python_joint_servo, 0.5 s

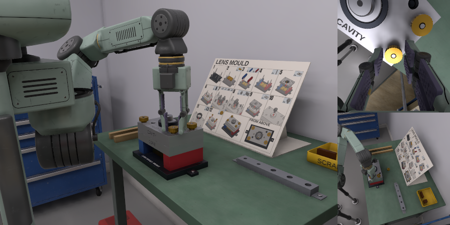R joints -69 115 52 133 46 98 -112, 481 -46 983, 0 0 -100, 61 -80 0, 34. Torso joints 570. Base. Camera 76 -605 1188, 56 79 -24, 81 -58 -4
arm.servo_j([-1.211, 2.000, 0.909, 2.314, 0.806, 1.702, -1.954])
arm.gripper.move(0.034)
torso.move(0.570)
base.move(0.000, 0.000, 0.000)

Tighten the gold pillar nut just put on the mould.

arm.servo_j([-1.235, 2.026, 0.916, 2.315, 0.795, 1.675, -2.427])
arm.gripper.move(0.000)
